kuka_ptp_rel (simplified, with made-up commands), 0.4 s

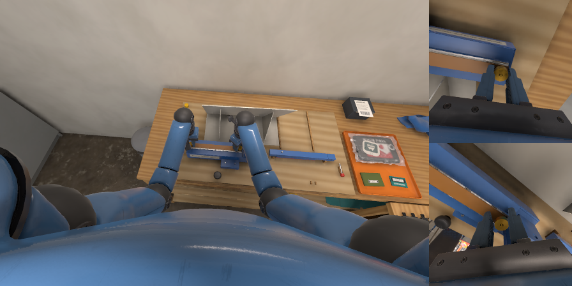R joints -18 15 82 0 -97 151, 507 -77 905, 0 0 -100, 73 -68 0, 29. L joints -7 11 87 0 -98 8, 502 162 905, 0 0 -100, -1 100 0, 24. Torso joints 805. Base. Camera 94 6 1711, 46 4 -89, 9 -100 0

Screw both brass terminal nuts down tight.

L: PTP_REL {A1 -0.03, A2 -0.12, A3 0.12, A4 0.16, A5 0.08, A6 -46.42}
L: GRIP(15.9)
